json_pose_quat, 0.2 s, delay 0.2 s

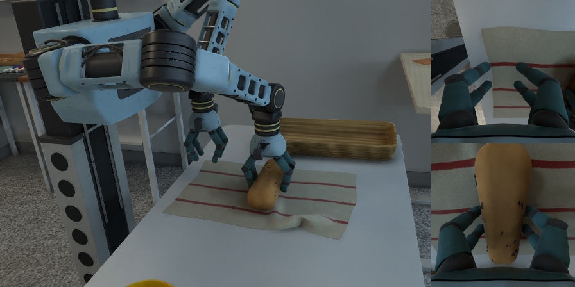R 449 -5 37, 0 0 -100, -100 1 0, 65, tips 19 -41 131, 19 41 132, -19 41 132, -19 -41 132. L 254 75 57, 0 0 -100, 100 -1 0, 40, tips 19 28 131, 19 -28 131, -19 -28 131, -19 28 131. Base. Camera 670 -853 530, -35 85 -40, 93 35 -9
{"right": {"position": [0.449, -0.005, 0.037], "rotation": [0.001, 0.702, -0.712, 0.002], "gripper": 0.065, "thumb": [0.019, -0.041, 0.131], "index": [0.019, 0.041, 0.132], "middle": [-0.019, 0.041, 0.132], "ring": [-0.019, -0.041, 0.132]}, "left": {"position": [0.254, 0.075, 0.057], "rotation": [0.002, 0.711, 0.703, -0.001], "gripper": 0.040, "thumb": [0.019, 0.028, 0.131], "index": [0.019, -0.028, 0.131], "middle": [-0.019, -0.028, 0.131], "ring": [-0.019, 0.028, 0.131]}, "base": [0.000, 0.000, 0.000]}

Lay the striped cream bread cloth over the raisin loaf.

{"right": {"gripper": 0.091, "thumb": [0.019, -0.053, 0.131], "index": [0.019, 0.055, 0.132], "middle": [-0.019, 0.054, 0.132], "ring": [-0.019, -0.054, 0.131]}, "left": {"index": [0.019, -0.028, 0.132], "middle": [-0.019, -0.028, 0.132]}}
